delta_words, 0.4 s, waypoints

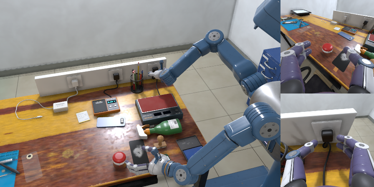R 92 970 1366, -20 46 86, 97 0 23, 49, tips 0 -34 145, 12 32 147, -12 32 146. L -23 910 685, -75 31 58, 61 0 79, 86, tips 0 52 146, 12 -51 147, -12 -51 147. Camera 1061, -1 64 77, 100 1 0

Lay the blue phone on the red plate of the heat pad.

R right 23 up 57 near 116 tipnear 18 cw 15 tipleft 13 open 41t500480500i500520500m500520500 L right 0 tipaway 0 open 1t500500500i500500500m500500500
